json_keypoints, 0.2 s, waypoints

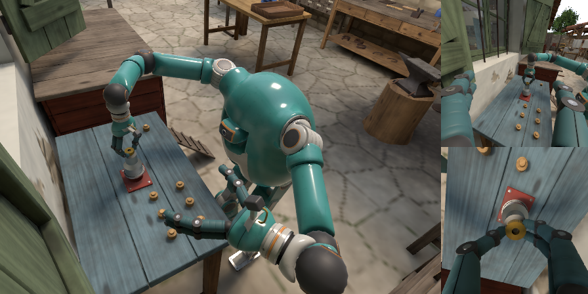R 509 -138 162, 0 1 -100, 91 41 1, 26, tips 0 -21 145, 12 21 147, -12 21 146. L 471 359 452, 35 -93 -7, -93 -36 2, 126, tips 0 75 145, 12 -74 147, -12 -74 147. Base. Camera 612 625 852, -41 -61 -68, -86 51 6
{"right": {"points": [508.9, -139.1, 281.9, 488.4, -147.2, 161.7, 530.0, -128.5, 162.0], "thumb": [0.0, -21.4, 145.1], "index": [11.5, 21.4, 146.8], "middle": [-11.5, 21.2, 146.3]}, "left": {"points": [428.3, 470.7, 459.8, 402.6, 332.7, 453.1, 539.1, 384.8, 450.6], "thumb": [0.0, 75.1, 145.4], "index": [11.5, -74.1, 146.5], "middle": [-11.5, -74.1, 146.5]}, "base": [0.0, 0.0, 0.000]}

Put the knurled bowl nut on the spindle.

{"right": {"points": [508.3, -138.1, 281.9, 493.8, -135.7, 161.9, 524.5, -138.6, 162.1], "thumb": [0.0, -13.3, 142.5], "index": [11.5, 14.6, 144.2], "middle": [-11.5, 15.6, 144.7]}, "left": {"points": [428.5, 470.9, 459.9, 402.8, 332.9, 453.3, 539.3, 385.0, 450.7]}}
